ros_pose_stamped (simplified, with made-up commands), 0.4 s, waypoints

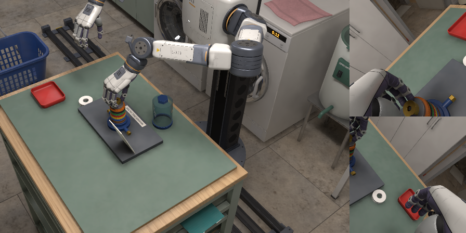R 545 -124 1118, 0 0 -100, 94 34 0, 67, tips 15 6 124, 21 88 125, 4 88 125, -12 89 122, -28 91 109. L 606 155 1057, 0 0 -100, -98 17 0, 21, tips 14 -29 124, 22 -66 125, 4 -65 125, -13 -61 121, -28 -63 109. Base. Camera 1100 1122 2024, -44 -57 -70, -81 59 3
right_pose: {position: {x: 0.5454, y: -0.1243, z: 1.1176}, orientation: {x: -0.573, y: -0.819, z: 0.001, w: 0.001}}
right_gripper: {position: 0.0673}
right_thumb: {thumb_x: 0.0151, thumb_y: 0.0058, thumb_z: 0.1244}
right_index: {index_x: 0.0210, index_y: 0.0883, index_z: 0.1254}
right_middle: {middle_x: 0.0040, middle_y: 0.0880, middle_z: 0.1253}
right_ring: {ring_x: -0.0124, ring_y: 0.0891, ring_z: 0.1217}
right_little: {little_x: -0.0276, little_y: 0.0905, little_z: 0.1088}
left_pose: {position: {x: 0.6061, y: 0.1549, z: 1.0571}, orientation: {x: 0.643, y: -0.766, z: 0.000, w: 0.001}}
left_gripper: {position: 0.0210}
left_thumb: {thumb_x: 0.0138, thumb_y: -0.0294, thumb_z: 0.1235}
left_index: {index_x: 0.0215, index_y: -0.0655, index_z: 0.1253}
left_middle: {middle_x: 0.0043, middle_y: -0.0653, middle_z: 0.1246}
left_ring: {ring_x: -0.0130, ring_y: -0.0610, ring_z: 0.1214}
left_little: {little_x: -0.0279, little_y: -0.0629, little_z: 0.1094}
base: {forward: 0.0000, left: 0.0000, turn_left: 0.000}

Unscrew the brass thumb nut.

right_pose: {position: {x: 0.5452, y: -0.1247, z: 1.1178}, orientation: {x: -0.573, y: -0.819, z: 0.001, w: 0.001}}
right_gripper: {position: 0.0678}
right_thumb: {thumb_x: 0.0151, thumb_y: 0.0051, thumb_z: 0.1248}
right_index: {index_x: 0.0210, index_y: 0.0888, index_z: 0.1256}
right_middle: {middle_x: 0.0041, middle_y: 0.0882, middle_z: 0.1253}
right_ring: {ring_x: -0.0125, ring_y: 0.0890, ring_z: 0.1217}
right_little: {little_x: -0.0272, little_y: 0.0909, little_z: 0.1088}
left_pose: {position: {x: 0.6092, y: 0.1530, z: 1.0582}, orientation: {x: 0.913, y: -0.408, z: -0.001, w: -0.001}}
left_gripper: {position: 0.0066}
left_thumb: {thumb_x: 0.0171, thumb_y: -0.0421, thumb_z: 0.1198}
left_index: {index_x: 0.0208, index_y: -0.0560, index_z: 0.1226}
left_middle: {middle_x: 0.0044, middle_y: -0.0626, middle_z: 0.1237}
left_ring: {ring_x: -0.0130, ring_y: -0.0610, ring_z: 0.1213}
left_little: {little_x: -0.0278, little_y: -0.0630, little_z: 0.1094}
base: {forward: 0.0000, left: 0.0001, turn_left: 0.000}
